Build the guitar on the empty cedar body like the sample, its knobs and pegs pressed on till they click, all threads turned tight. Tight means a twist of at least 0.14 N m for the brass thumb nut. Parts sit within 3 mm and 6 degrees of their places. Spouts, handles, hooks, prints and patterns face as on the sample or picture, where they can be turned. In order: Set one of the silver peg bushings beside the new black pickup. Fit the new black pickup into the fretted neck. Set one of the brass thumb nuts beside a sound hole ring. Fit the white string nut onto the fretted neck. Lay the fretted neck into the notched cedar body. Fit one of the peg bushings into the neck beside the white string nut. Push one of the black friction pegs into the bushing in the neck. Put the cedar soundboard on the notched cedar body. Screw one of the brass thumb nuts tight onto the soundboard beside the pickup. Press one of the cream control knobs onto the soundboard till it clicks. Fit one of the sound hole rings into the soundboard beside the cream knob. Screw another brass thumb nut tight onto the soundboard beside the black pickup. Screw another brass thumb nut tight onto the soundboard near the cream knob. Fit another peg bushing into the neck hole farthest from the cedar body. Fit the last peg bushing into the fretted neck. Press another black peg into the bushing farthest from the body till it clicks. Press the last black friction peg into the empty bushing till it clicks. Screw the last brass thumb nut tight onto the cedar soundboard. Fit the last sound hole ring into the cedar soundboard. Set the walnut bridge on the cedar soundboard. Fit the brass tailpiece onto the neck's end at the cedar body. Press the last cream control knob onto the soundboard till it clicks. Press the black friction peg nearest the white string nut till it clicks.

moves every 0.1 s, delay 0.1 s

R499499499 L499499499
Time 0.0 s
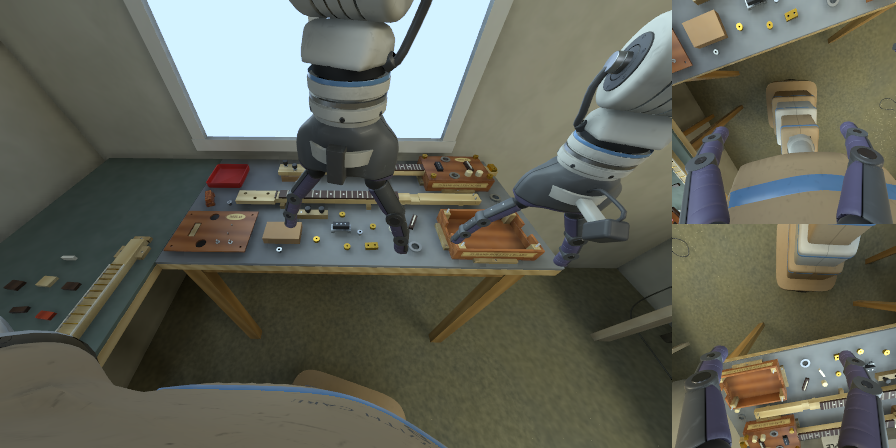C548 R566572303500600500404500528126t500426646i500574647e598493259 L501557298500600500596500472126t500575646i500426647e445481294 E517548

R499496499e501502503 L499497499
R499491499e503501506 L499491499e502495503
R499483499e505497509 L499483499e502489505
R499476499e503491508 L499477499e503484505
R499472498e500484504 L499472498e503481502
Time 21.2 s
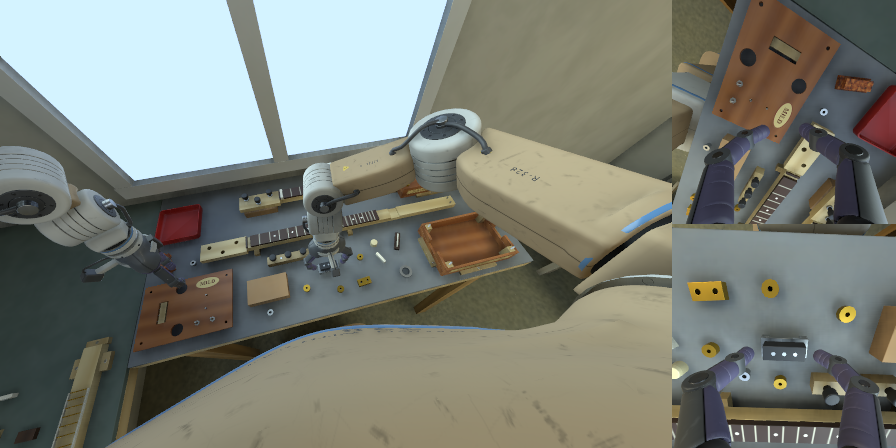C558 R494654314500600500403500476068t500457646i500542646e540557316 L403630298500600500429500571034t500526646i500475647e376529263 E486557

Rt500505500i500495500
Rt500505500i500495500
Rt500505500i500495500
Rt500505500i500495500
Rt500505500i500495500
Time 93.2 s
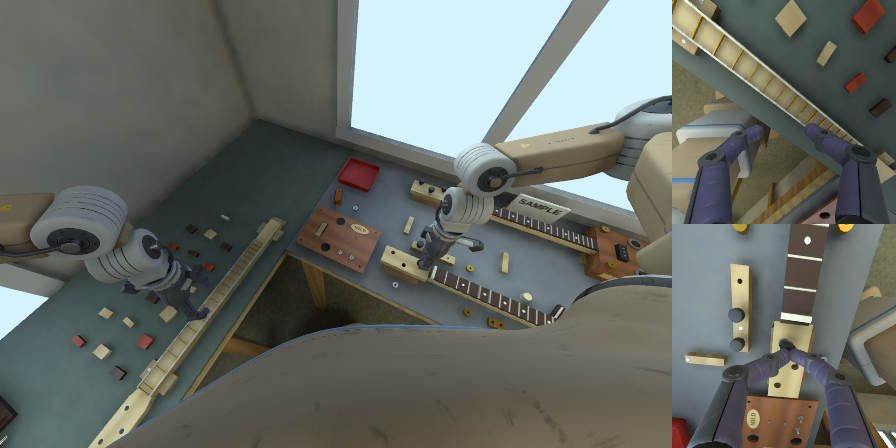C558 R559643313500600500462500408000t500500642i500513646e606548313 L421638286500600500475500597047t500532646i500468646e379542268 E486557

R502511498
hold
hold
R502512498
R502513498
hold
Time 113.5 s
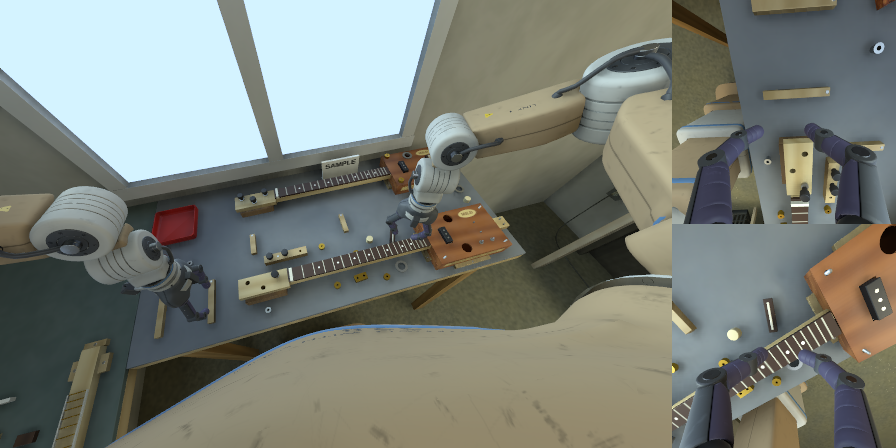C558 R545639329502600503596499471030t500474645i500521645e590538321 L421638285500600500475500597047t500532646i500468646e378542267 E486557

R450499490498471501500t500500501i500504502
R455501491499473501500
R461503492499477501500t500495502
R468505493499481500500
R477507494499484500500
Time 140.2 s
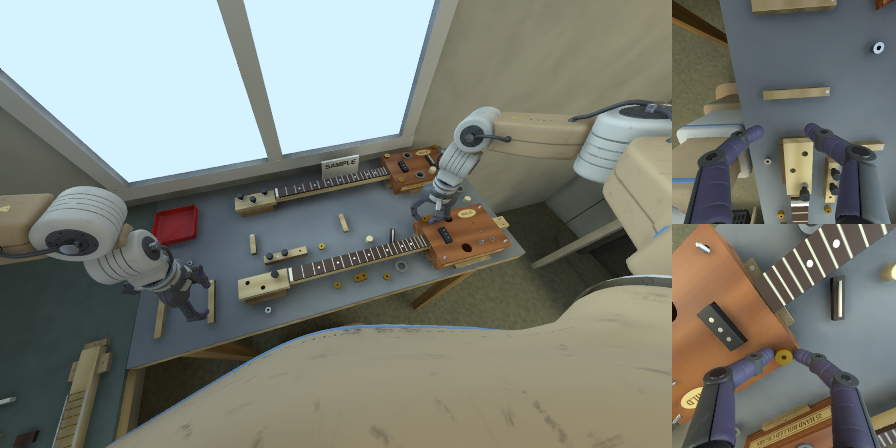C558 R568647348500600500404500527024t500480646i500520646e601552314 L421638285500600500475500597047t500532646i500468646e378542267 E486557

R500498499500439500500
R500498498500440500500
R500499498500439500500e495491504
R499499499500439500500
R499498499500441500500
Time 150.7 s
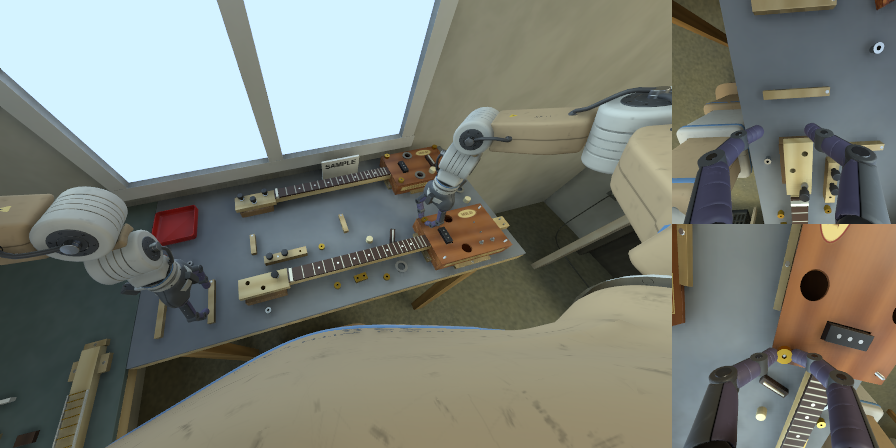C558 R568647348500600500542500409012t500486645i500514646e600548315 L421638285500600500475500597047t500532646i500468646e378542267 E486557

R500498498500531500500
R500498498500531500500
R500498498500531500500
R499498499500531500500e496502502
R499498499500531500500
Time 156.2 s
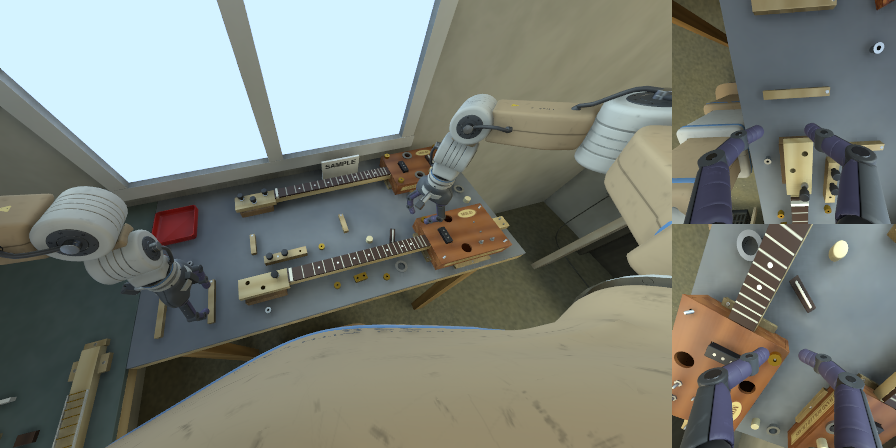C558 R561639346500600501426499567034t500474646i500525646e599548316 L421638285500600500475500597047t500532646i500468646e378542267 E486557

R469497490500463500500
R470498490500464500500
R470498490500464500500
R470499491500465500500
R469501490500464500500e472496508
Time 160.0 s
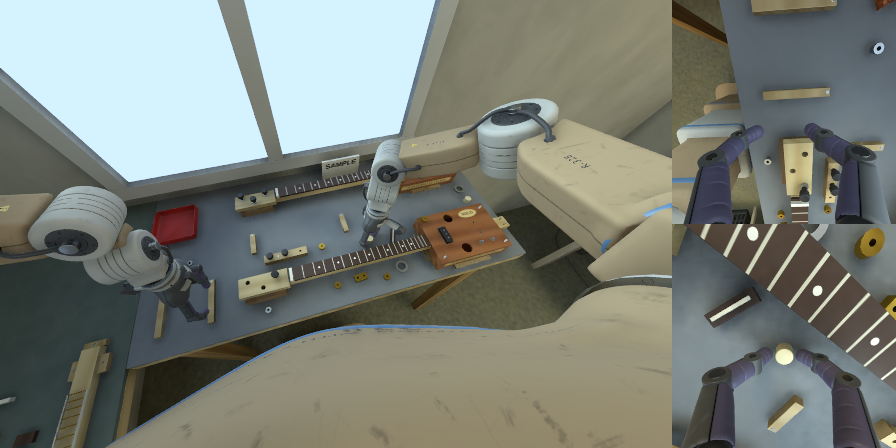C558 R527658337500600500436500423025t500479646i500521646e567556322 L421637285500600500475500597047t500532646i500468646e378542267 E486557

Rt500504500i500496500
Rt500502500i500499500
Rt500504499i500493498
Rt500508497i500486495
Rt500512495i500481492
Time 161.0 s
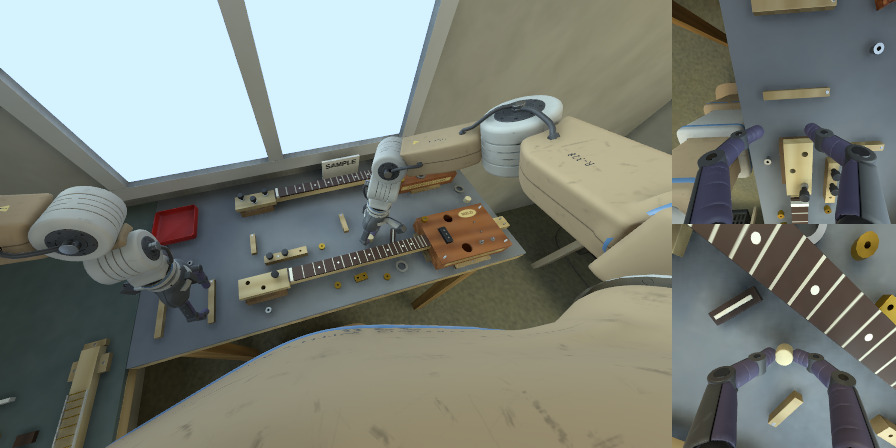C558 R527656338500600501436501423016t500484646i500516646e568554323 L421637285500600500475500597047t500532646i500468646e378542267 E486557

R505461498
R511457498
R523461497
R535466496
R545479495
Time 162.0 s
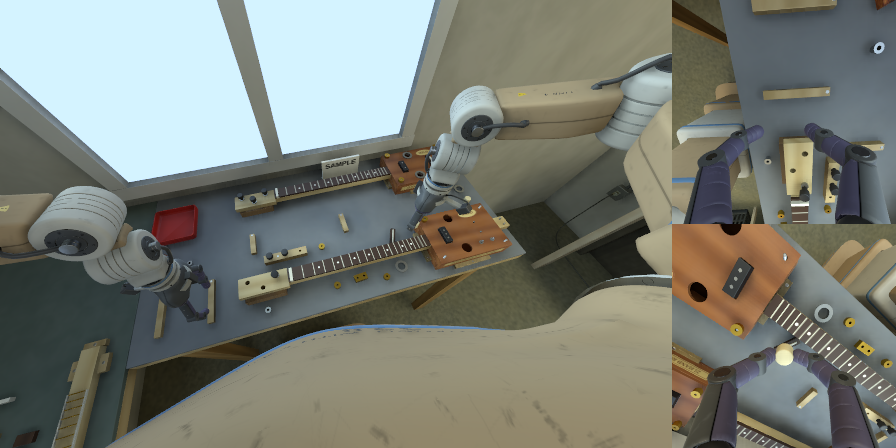C558 R557631335500600501436500423016t500484646i500516646e601539316 L421637285500600500475500597047t500532646i500468646e378542267 E486557

R552499494e534495475
R551499494
R550499494
R548499494
R545499495
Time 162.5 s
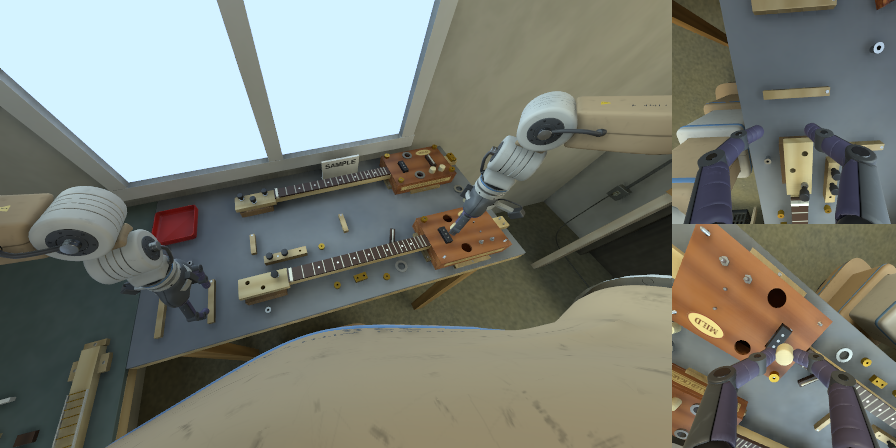C558 R584631332500600500436500423016t500484646i500516646e621538301 L421637285500600500475500597047t500532646i500468646e378542267 E486557

R539500495
R532503496
R526505496
R518506497
R511506497
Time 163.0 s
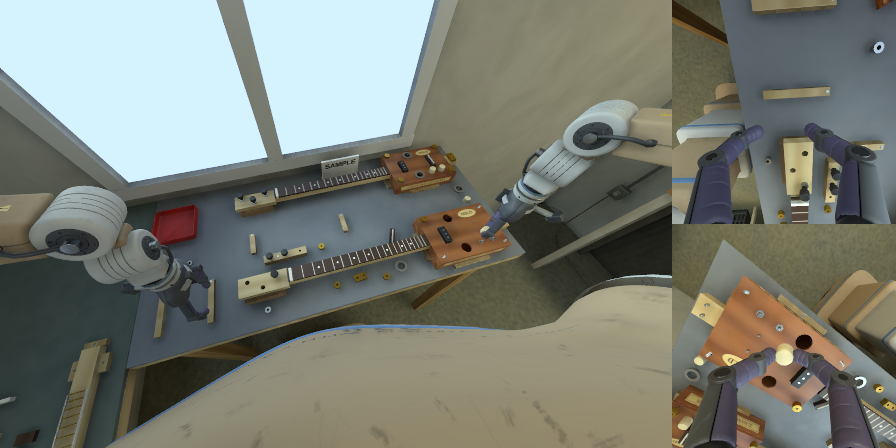C558 R604633330500600500436500423016t500484646i500516646e629539289 L421637286500600500475500597047t500532646i500468646e378542268 E486557

R505506498
R501504499
hold
hold
hold
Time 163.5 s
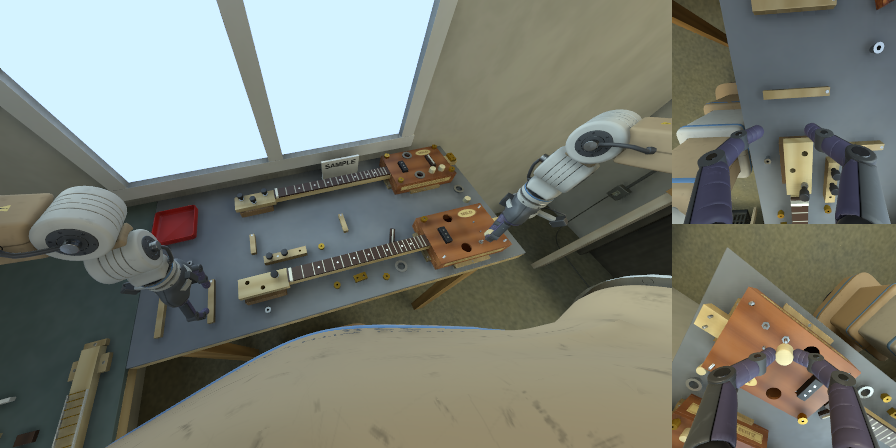C558 R608636330500600500436500423016t500484646i500516646e629540289 L421637286500600500475500597047t500532646i500468646e378542267 E486557

hold
hold
R498498498
hold
R498498499
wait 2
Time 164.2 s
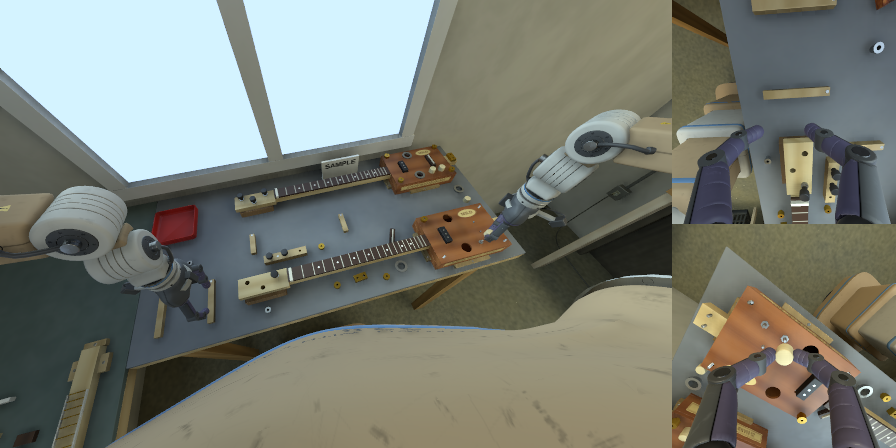C558 R607636330500600500436500423016t500484646i500516646e629540289 L421637286500600500475500597047t500532646i500468646e378542268 E486557

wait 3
R499503498501500497500
R499509497502500495500
R498511497502500494500
R498510498502500495500
R499510499501500497500
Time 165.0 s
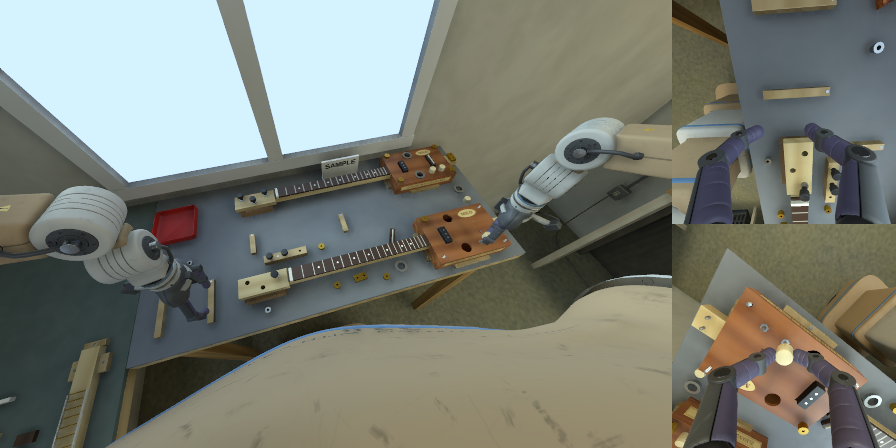C558 R607640330506600502436505423016t500484646i500516646e628541290 L421637286500600500475500597047t500532646i500468646e378542268 E486557

R500509499
R500507498
R499505498
R499503499
R499501499
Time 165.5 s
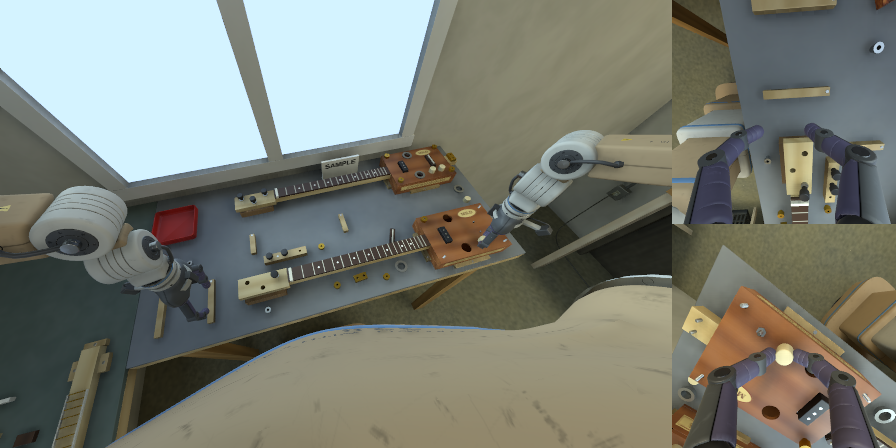C558 R607645330508600503436507423016t500484646i500516646e626542293 L421637286500600500475500597047t500532646i500468646e378542267 E486557

R499500499
hold
hold
Rt500510496i500487496
Rt500503499i500496499
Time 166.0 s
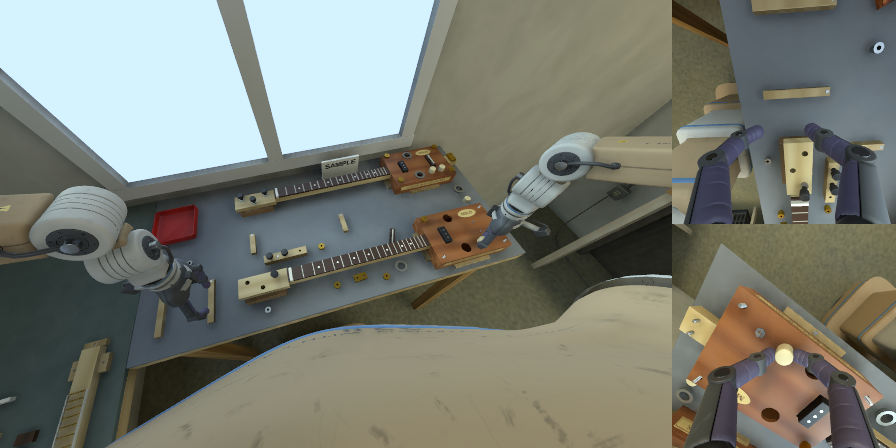C558 R607646330508600503436508423016t500484646i500516646e626543293 L421637286500600500475500597047t500532646i500468646e378542268 E486557

R499498499t500499500i500501500
Rt500497500i500503500
hold
Rt500498500
hold
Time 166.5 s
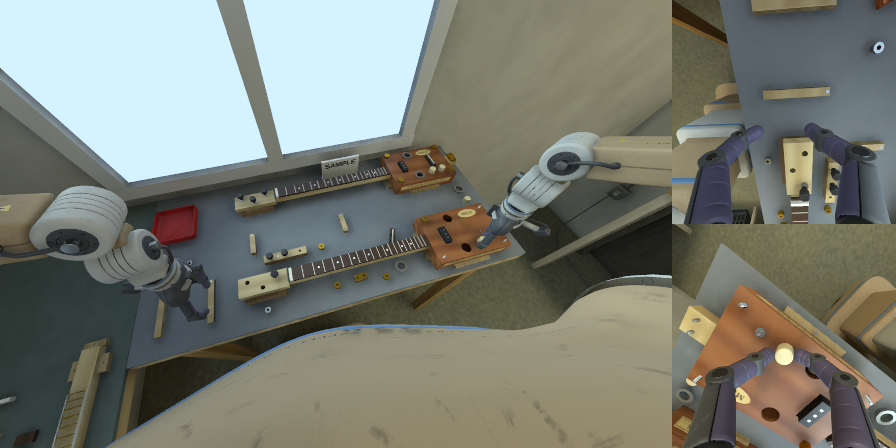C558 R607646330508600503436508423021t500481646i500519646e626543293 L421637286500600500475500597047t500532646i500468646e378542268 E486557

Rt500499500i500501500
R500497499t500499500
R500491499499500504500t500499500i500501500
R500485499497500509500t500504500i500496500
R500486498
R500490498t500504500
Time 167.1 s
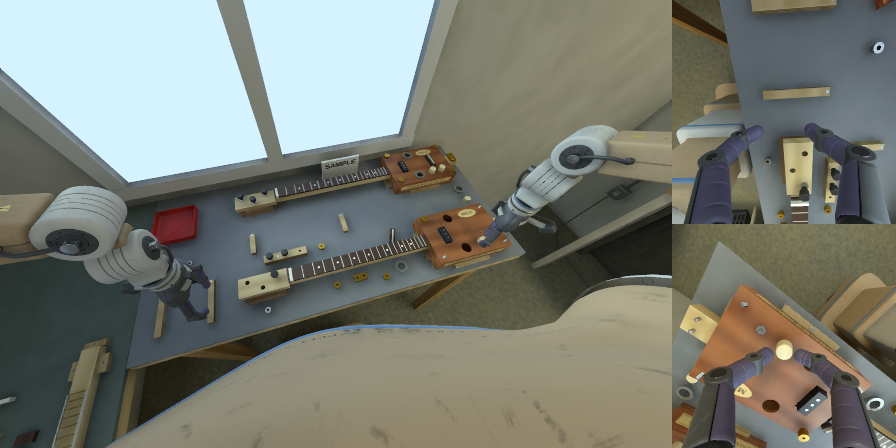C558 R607642330501600500436501423021t500481646i500519646e628542291 L421637286500600500475500597047t500532646i500468646e378542267 E486557

Rt500504500i500496500
R499498499t500504500i500496500
R499500499t500504500
Rt500504500i500496500
R500500498t500504500i500496500
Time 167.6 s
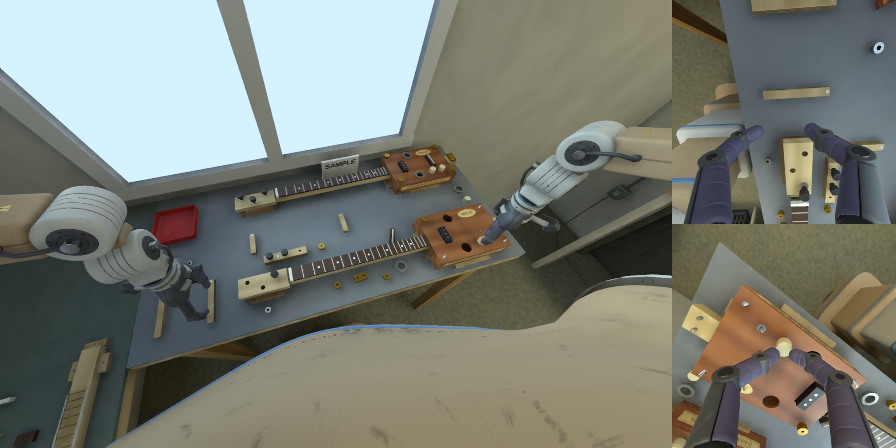C558 R607641330500600500436500423009t500487646i500513646e628541290 L421637286500600500475500597047t500532646i500468646e378542267 E486557

Rt500504500i500496500
R500501499t500504500i500496500
R499502499t500504500i500496500
R499503499t500504500i500496500
R499505498t500499500i500496501
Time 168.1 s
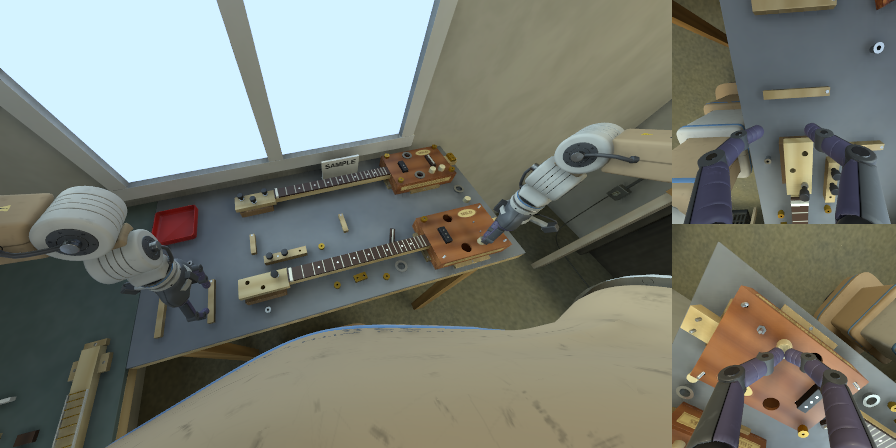C558 R607642330500600500436501423000t500492646i500508646e628541290 L421637286500600500475500597047t500532646i500468646e378542268 E486557

R499507498t500503499i500497499
R499508498t500506497i500494497
Rt500508497
Ri500495498
R499506498t500508497i500494498
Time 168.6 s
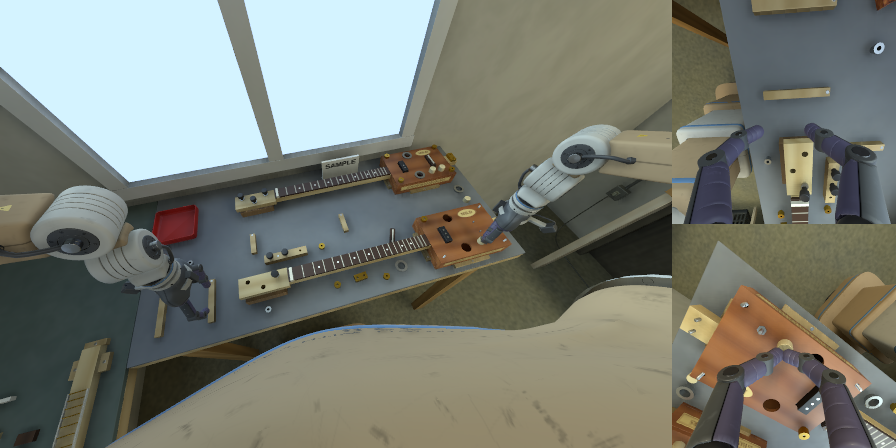C558 R608643330501600501436501423000t500492645i500505644e628542291 L421638286500600500475500597047t500532646i500468646e378542268 E486557

Rt500508497i500493497
R499505497t500509497i500491497
R499499497
R498492497499500501500t500509496i500490496
R496482497499501501500t500502498i500499498
R492474496500503500500t500486500i500514501
R478477492500506500500t500476501i500525502e499491504
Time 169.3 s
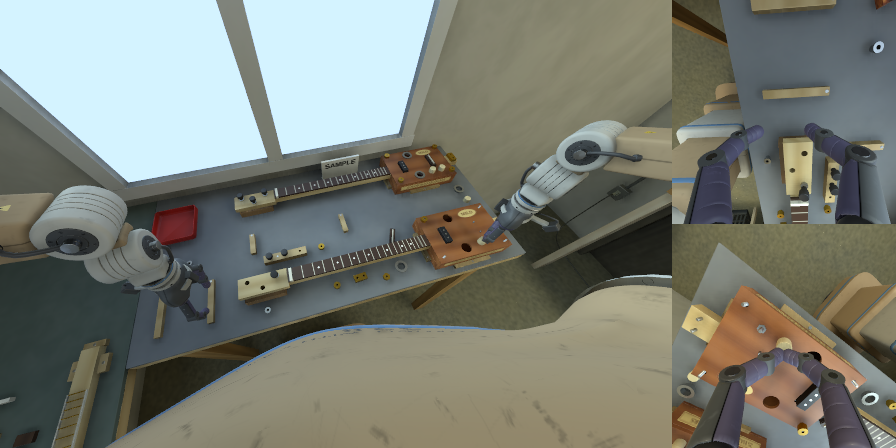C558 R607640329500600500435500424000t500493646i500505645e629541289 L421637286500600500475500597047t500532646i500468646e378542267 E486557

R463486489500508500500t500477501i500525502
R454493488500510500500t500487500
R450497487500511500500i500507500
R449498486499511500500
R449498485499510501500
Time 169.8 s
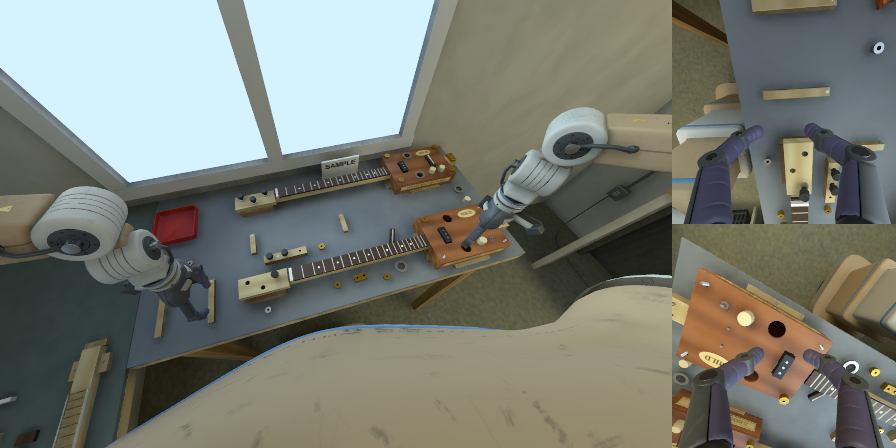C558 R588634325501600501425501434046t500468646i500531646e625539295 L421638286500600500475500597047t500532646i500468646e378542268 E486557

R451499485500510501500e472500530
R450499485500511501500
R451502486500511500500
R453507487499511500500
R462515489500510501500
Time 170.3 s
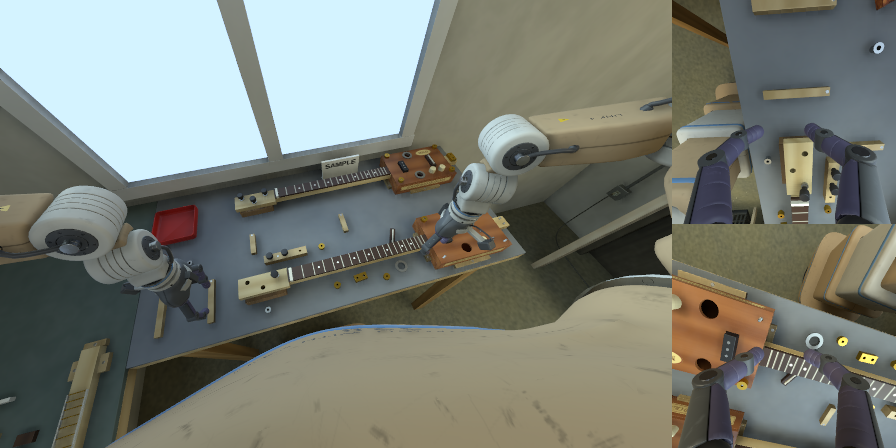C558 R562634318501600500414501450046t500468646i500531646e608540311 L421637286500600500475500597047t500532646i500468646e378542268 E486557

R471522491500508501500
R483525494500507501500
R490524496500506500500
R496519497500504500500
R499514498501503501500
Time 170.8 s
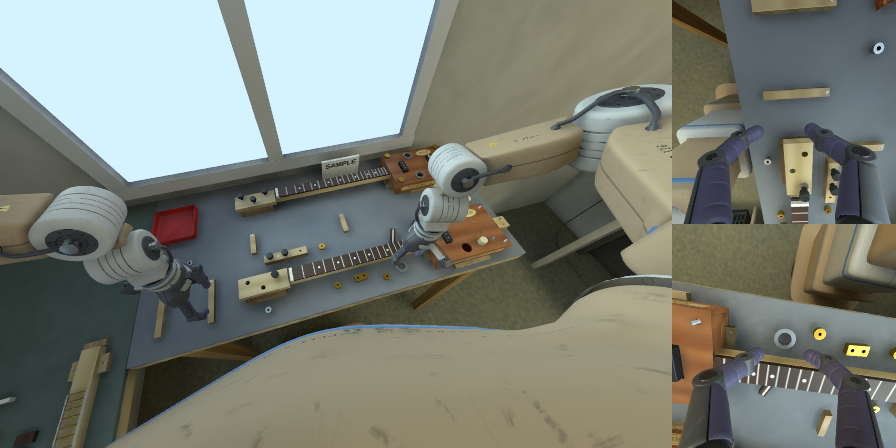C558 R549645314501600500407500463046t500468646i500531646e594549318 L421637285500600500475500597047t500532646i500468646e378542267 E486557

R501508499
R500504499
R500501499500500500500
hold
hold
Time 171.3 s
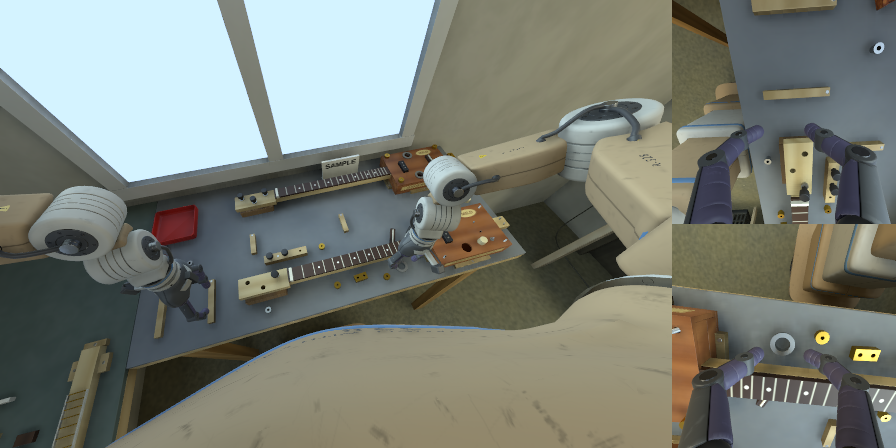C558 R548650314500600500406500465046t500468646i500531646e594553318 L421637285500600500475500597047t500532646i500468646e378542267 E486557

hold
hold
R501499499
hold
R501499499
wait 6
R500504500
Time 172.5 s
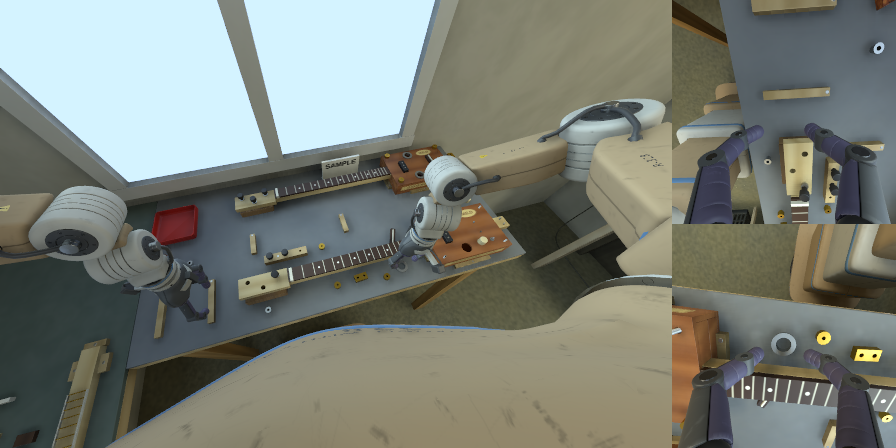C558 R549650314500600500406500465046t500468646i500531646e594553317 L421637285500600500475500597047t500532646i500468646e378542267 E486557

R500510501
R500513501
R500513500
R500511500
R500509499t500505500i500495500
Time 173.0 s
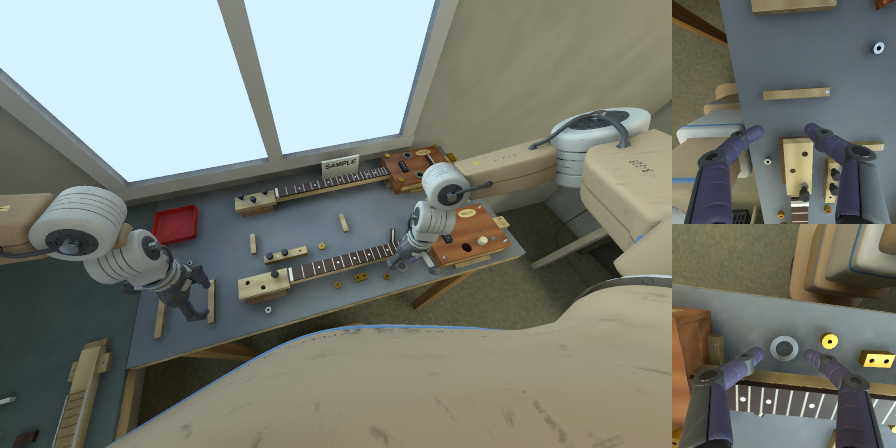C558 R548656315500600500406500465046t500468646i500531646e593556317 L421637285500600500475500597047t500532646i500468646e378542267 E486557

R500506499
R500504498t500505500i500495500
Rt500505500i500495500e496498502
R500499499t500505500i500495500
Rt500505500
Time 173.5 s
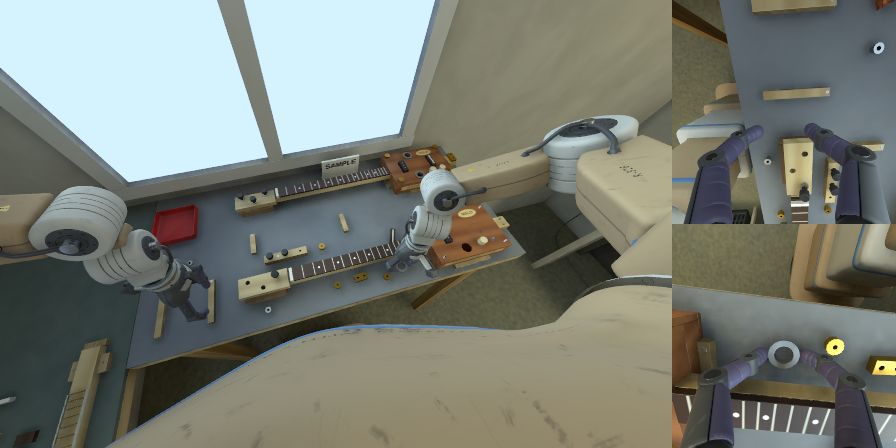C558 R548659315500600500406500465035t500474646i500526646e593558317 L421637285500600500475500597047t500532646i500468646e378542267 E486557

Rt500501499i500498499
Rt500504498i500493498
Rt500507498i500489497
Rt500507498
hold
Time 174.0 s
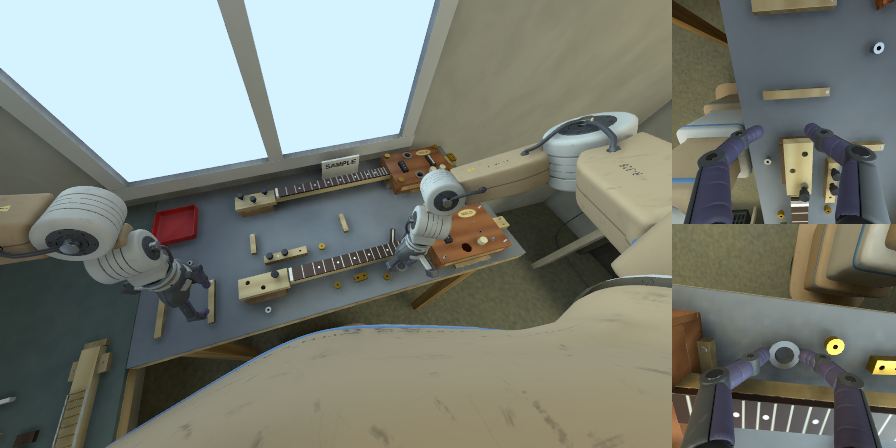C558 R548659315500600500406500465031t500476646i500524646e592557317 L421638285500600500475500597047t500532646i500468646e378542267 E486557

R500498499t500507498
R500492499
R500484499500499500500
R501475499500496500500
R504467500500491500500
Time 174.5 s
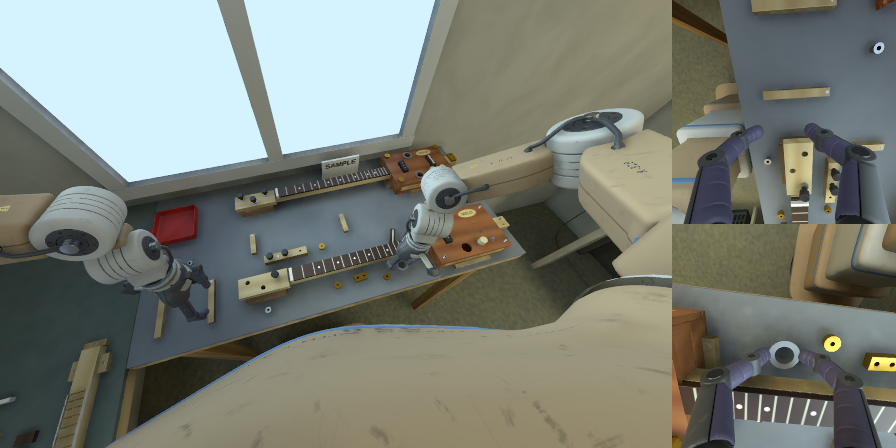C558 R548656315500600500406500465031t500477646i500524646e593556317 L421637285500600500475500597047t500532646i500468646e378542267 E486557

R514461502500487500500
R525462504499484499500
R538470507500483499500
R547482509500482500500
R552492511499482500500
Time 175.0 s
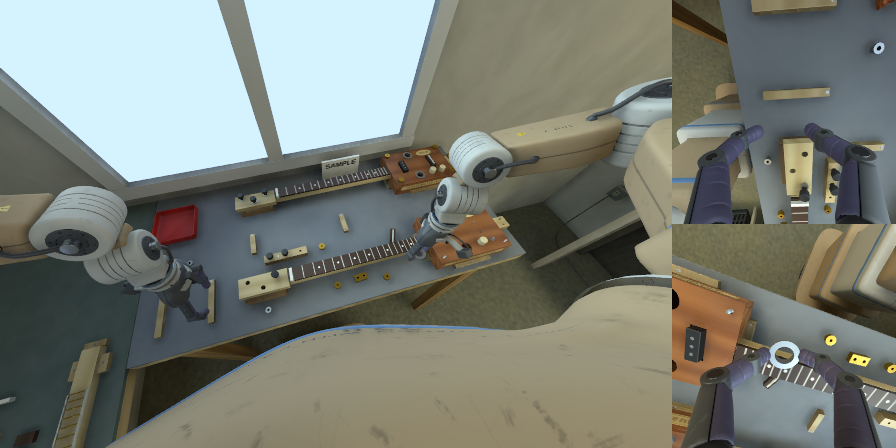C558 R558639317500600500417500444030t500477646i500524646e605543314 L421638285500600500475500597047t500532646i500468646e378542267 E486557

R553497511500482499500
R549499510500483499500
R543500509500484500500
R536501508500487500500
R531503506501489499500e509496489
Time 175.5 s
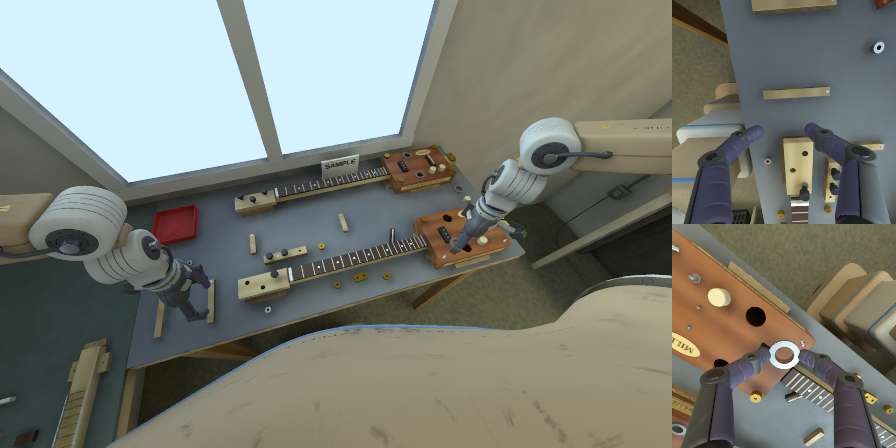C558 R584637323499600499439499421030t500477646i500524646e623541298 L421637286500600500475500597047t500532646i500468646e378542267 E486557

R523505504501491499500e504499494
R515505502501494499500e502501497
R508504500500497499500
R503503499
hold
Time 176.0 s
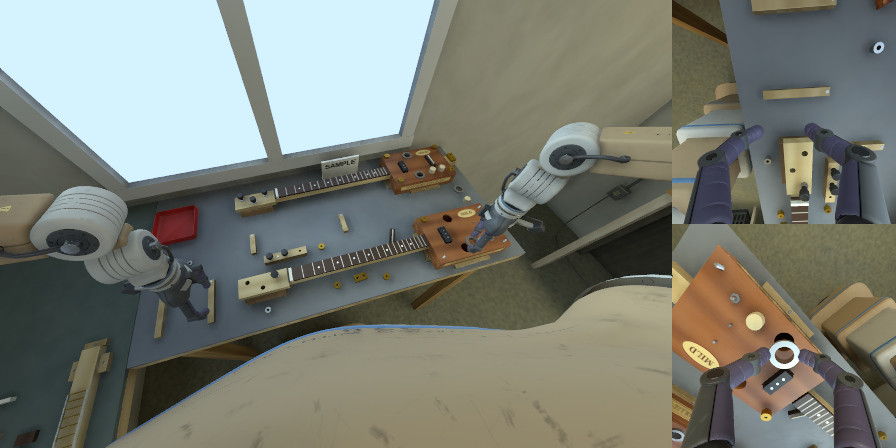C558 R595640325500600500450500413030t500477646i500524646e626540293 L421638286500600500475500597047t500532646i500468646e378542268 E486557

R499499499501500500500
hold
hold
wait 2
R498498499
hold
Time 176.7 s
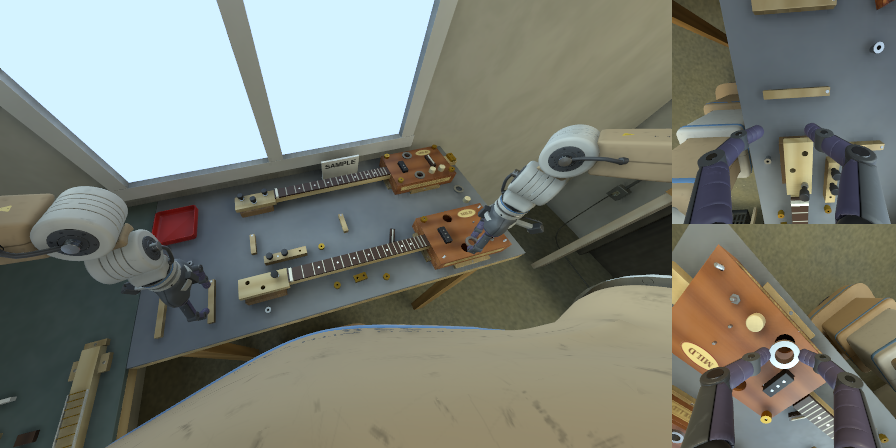C558 R596641325500600500451500413030t500477646i500524646e626541293 L421638286500600500475500597047t500532646i500468646e378542268 E486557

hold
hold
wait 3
R499503498
R500507498
R500509498
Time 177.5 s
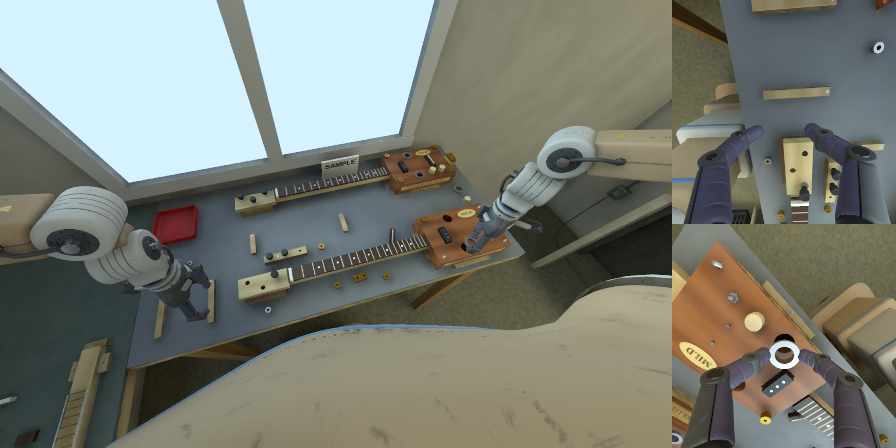C558 R595642325500600500451500413030t500477646i500524646e626541294 L421638286500600500475500597047t500532646i500468646e378542268 E486557

R499508499
R499506499
R499504498
R500503498
R500502499
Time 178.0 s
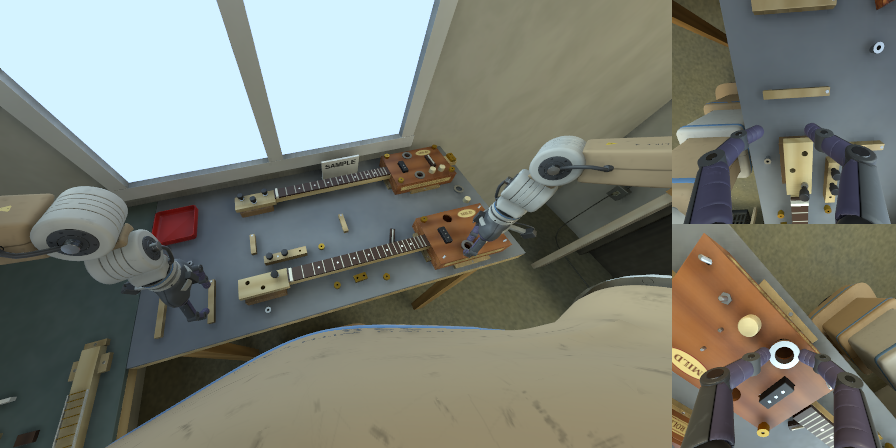C558 R595646325500600500451500413030t500477646i500524646e625542295 L421638286500600500475500597047t500532646i500468646e378542267 E486557

hold
hold
R499498499t500503499i500495499
Rt500501500i500499500
R500497499t500498500i500502500
Rt500496500i500504500
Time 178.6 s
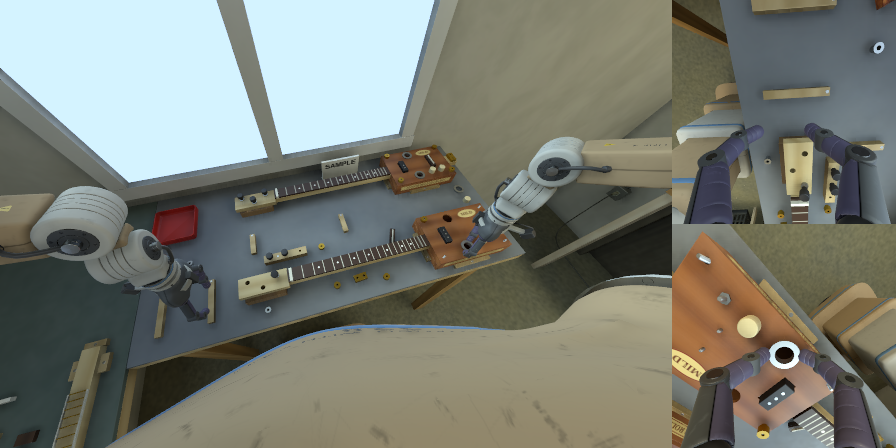C558 R595647325500600500451500413031t500476646i500524646e625543295 L421638286500600500475500597047t500532646i500468646e378542268 E486557

R499493498
R499490498t500505500i500495500
R499490499t500504500i500495500
R499493499t500505500
Rt500505500i500495500
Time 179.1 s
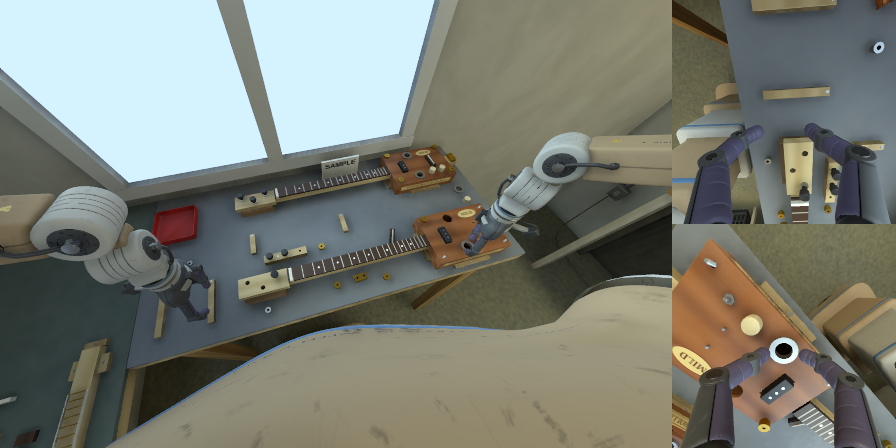C558 R595644325500600500451500413030t500477646i500524646e626542294 L421638286500600500475500597047t500532646i500468646e378542268 E486557

Ri500495500
Rt500504500
R499499498t500504500i500495500
Rt500504500i500495500
R499499499t500504500i500495500
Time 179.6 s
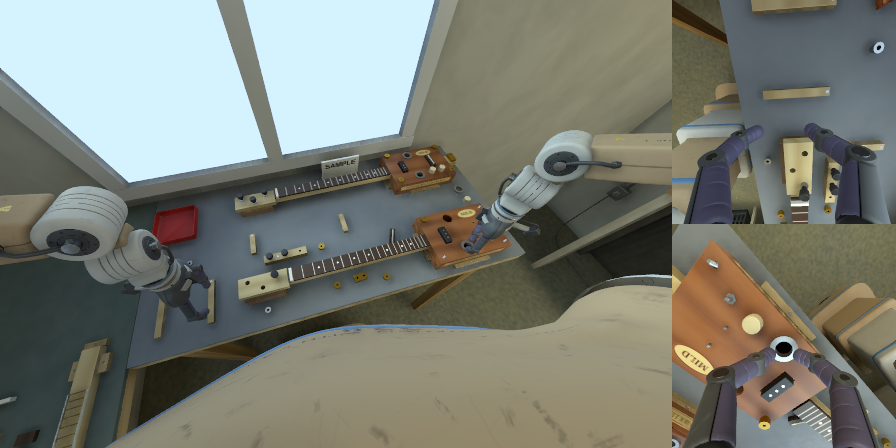C558 R595643325500600500451500413018t500483646i500518646e626542294 L421638286500600500475500597047t500532646i500468646e378542268 E486557

Rt500504500i500495500
R499499499t500504500i500495500
Rt500504500i500495500
R500499498t500505500i500495500
R500499498t500504500i500495500
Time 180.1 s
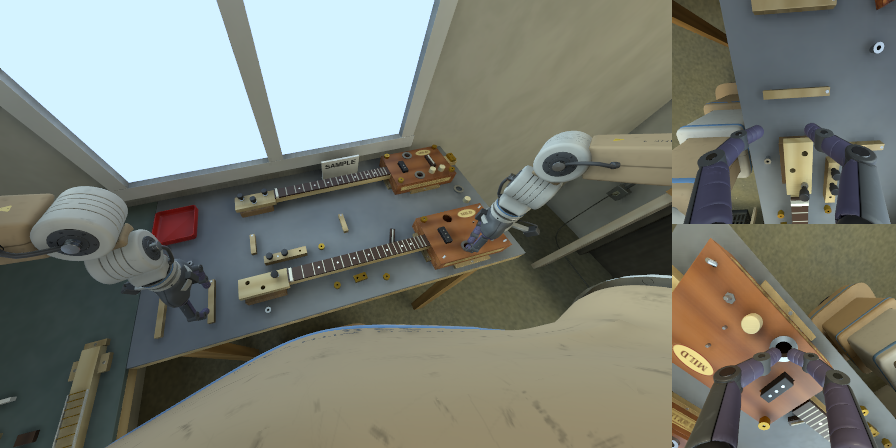C558 R595644325500600500451500413005t500489646i500511647e626542294 L421638286500600500475500597047t500532646i500468646e378542268 E486557

R499500499t500505500i500495500
R499502499t500502499i500496498
R499503499t500506498i500491496
R499504499t500504498i500494497
R499504499
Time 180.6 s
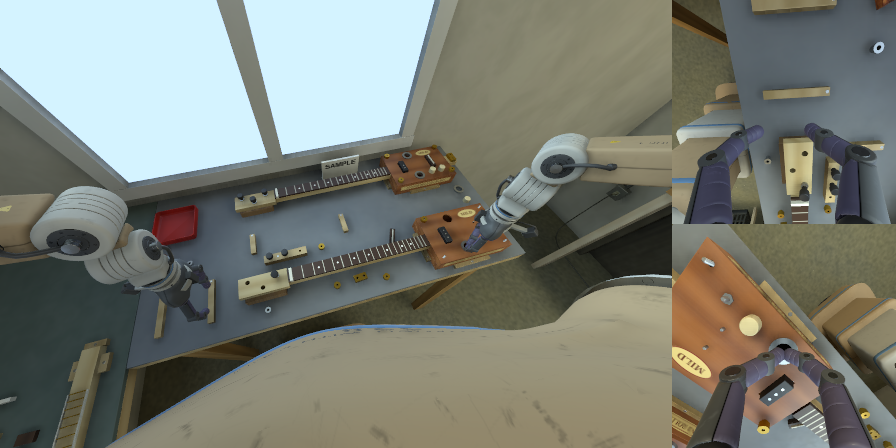C558 R595645325500600500451500413000t500493646i500506646e625542294 L421638286500600500475500597047t500532646i500468646e378542268 E486557

R500505499t500504498i500493497
R500506499t500507497i500489495
R500506499
R500508499
R500510499
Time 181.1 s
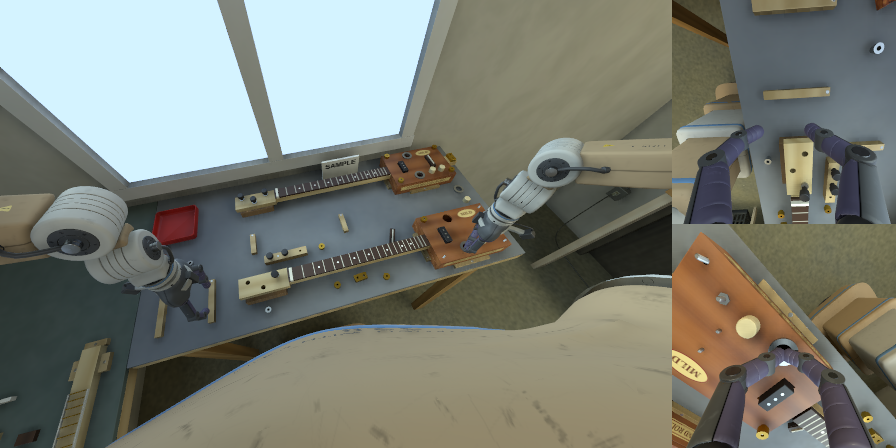C558 R596647326500600500450500413000t500494645i500505645e625543295 L421638286500600500475500597047t500532646i500468646e378542268 E486557

R500512499
R500512500
R500512500i500491498
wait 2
R500505500
R500498500500499500500t500506498
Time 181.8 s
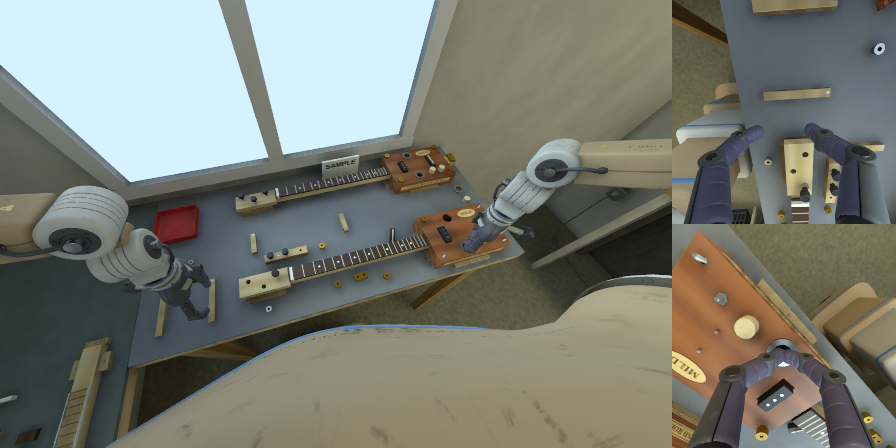C557 R596648326500600500450500413000t500494645i500504644e625544297 L421638286500600500475500597047t500532646i500468646e379542269 E486557

R500486500500497500500t500501499i500498500
R496475498500494500500t500490501i500509501
R481476492500486500500t500483500i500517500
R464483488500478500500t500484501i500517501
R454491486500473500500t500490500e481496525
